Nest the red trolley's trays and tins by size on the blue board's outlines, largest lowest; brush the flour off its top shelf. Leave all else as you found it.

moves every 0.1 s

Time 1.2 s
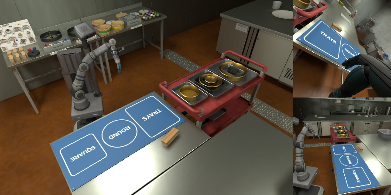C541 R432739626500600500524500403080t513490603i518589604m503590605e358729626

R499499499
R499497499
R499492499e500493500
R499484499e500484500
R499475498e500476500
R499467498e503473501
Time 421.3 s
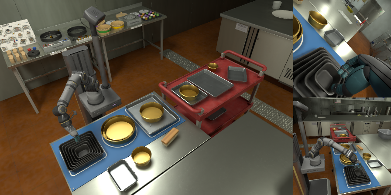C541 R379759457501600502560501420025t512519604i518557605m503557605e373705552

R498448504498502501500
R498466502
R499481501
hold
hold
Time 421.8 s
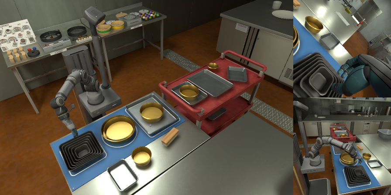C541 R378745458500600500559500419024t513521604i518557605m503557605e373703555

hold
hold
B500502500
B498508500
B496517500
B494527500
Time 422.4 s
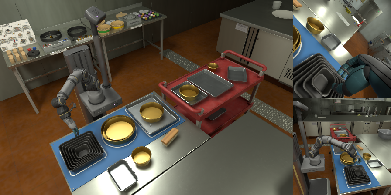C541 R381746461500600500559500419024t513521604i518557605m503557605e375703557

B493536500
B491544500
B489552500
B488559500
B487565499
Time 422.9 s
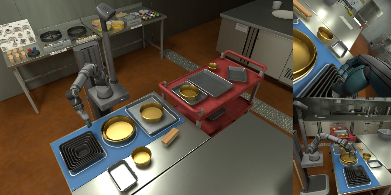C541 R398745480500600500559500419024t513521604i518557605m503557605e391703574

B486569499
B485572500
B484574500
B484575500
B485575499
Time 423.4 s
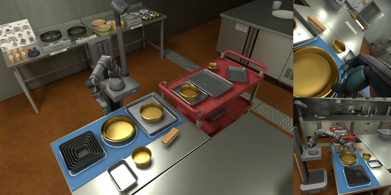C541 R420745504500600500558500419024t513521604i518557605m503557605e415703600

B485574500
B486571500
B486567500
B487561499
B488555499
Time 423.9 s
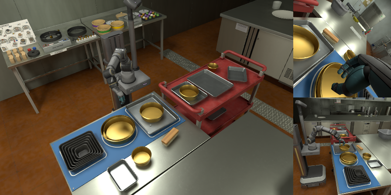C541 R446745532500600500558500419023t513521604i518557605m503557605e439703626

B490547500
B492539500
B494531500
B496522500
B498512500
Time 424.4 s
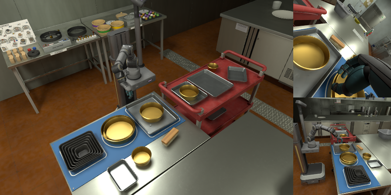C541 R458745544499600500558500419023t513521604i518557605m503557605e452703640

hold
hold
hold
hold
hold
R506506503
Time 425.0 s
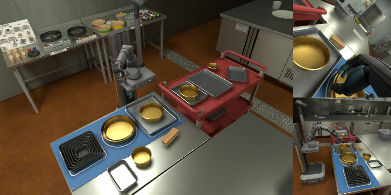C541 R458745544500600500558500419023t513521604i518557605m503557605e453703640

R514514507
R525525513499500499500
R535534518498500499500
R541540522498500498500
R544543524498500498500
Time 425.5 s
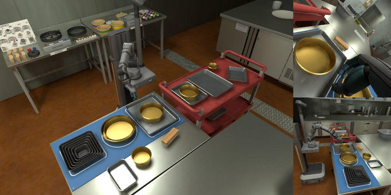C541 R467754548501600499558499419023t513521604i518557605m503557605e456699645

R545545524498500498500
R544544524
R539538521498500499500
R531531517
R520520511
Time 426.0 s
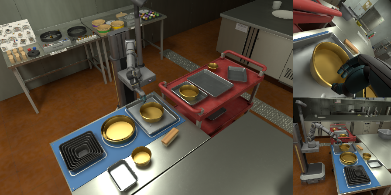C541 R482769556503600496558496419023t513521604i518557605m503557605e459697650

hold
hold
hold
hold
hold
R501507499
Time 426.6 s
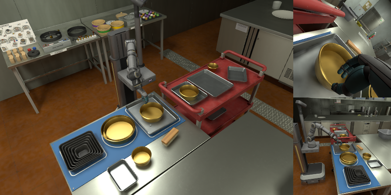C541 R485772557503600496558495419023t513521604i518557605m503557605e459697650

R502515498
R502522498
R502524498
R502523497
R503521496500500499500
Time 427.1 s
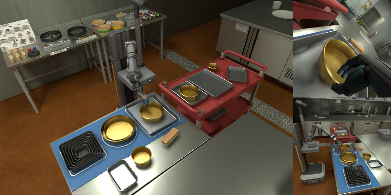C541 R486780556503600496558495419023t513521604i518557605m503557605e459698647

R504520495
R504518494
hold
R502507497
hold
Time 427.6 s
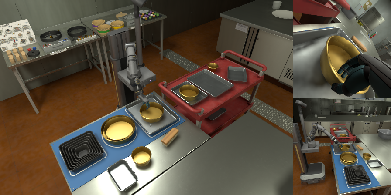C541 R487785555503600496558495419023t513521604i518557605m503557605e459701643

hold
hold
Rt501506500i500494500m500494500
Rt501515499i500483495m501483492
Ri499482494
Rt501518498i499483493m501484491
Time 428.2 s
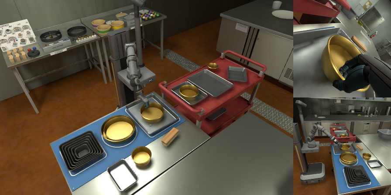C541 R487785555504600496558495419001t514531604i518544602m504544600e459701643

Rt502518495i499485491m500487489
Rt502522493i499485490m500487488
Rt502527489i498485490m500488489
Rt502528488i499486490
Rt501529487m501490492
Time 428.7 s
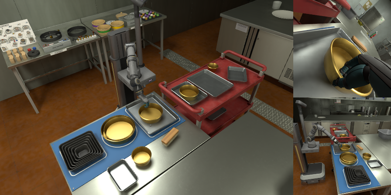C541 R487785555503600496558495419000t514529606i518540600m504539595e459701643

Rt500530486i498486490
Rt500530485
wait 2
R500492500
R500483500499500499500
R500470500498500499500
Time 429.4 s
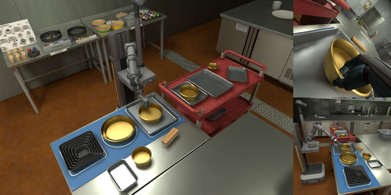C541 R487783555504600496558495419000t514529606i518540600m504539595e459700644

R499461500497500498500
R499453500497500498500
R499450500497500498500
R500454500497500498500
R500462500
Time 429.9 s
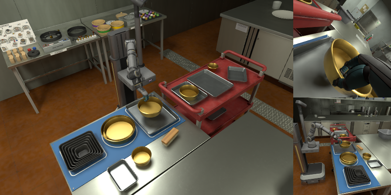C541 R487767555506600492558491419000t514529606i518540600m504539595e459697650

R500475500
R500486499499500499500
hold
hold
hold
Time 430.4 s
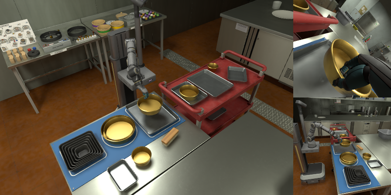C541 R487762555506599492558489419000t514529606i518540600m504539595e459696652

hold
B501496500
B504485500
B507469500
B510454500
B512445500
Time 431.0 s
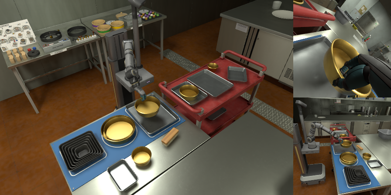C541 R480762547506599491558489419000t514529606i518540600m504539595e452696645

B513443500
R500499500 B512449500
B509460499
B506477499
hold
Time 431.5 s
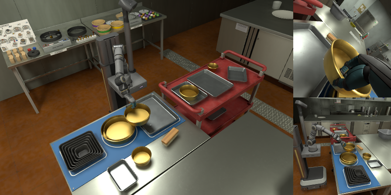C541 R464762529507599492558489419000t514529606i518540600m504539595e436696628

hold
hold
hold
hold
hold
